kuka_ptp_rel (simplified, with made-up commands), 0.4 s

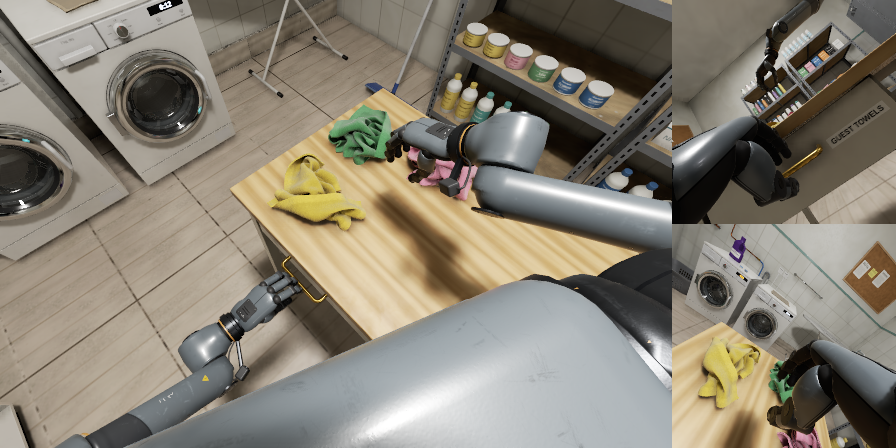R joints -37 77 2 140 26 -33 44, 440 -300 1005, 21 6 -98, 94 25 22, 40, tips 17 19 124, 26 75 125, 6 75 125, -15 75 121. L joints 13 35 -78 73 19 42 6, 371 -12 734, 26 -70 -66, -25 62 -75, 29, tips 17 -24 124, 26 -69 125, 6 -69 125, -15 -70 121. Torso joints 746. Base. Head -22 60. Camera 112 -25 1484, 46 -19 -87, -37 -93 0

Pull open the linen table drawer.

R: GRIP(39.8)
L: PTP_REL {A1 0.55, A2 -1.76, A3 -0.17, A4 -1.67, A5 0.19, A6 -0.16, A7 -0.03}
L: GRIP(26.9)
L: SET_thumb({thumb_x 0.1, thumb_y -1.2, thumb_z 0.1})
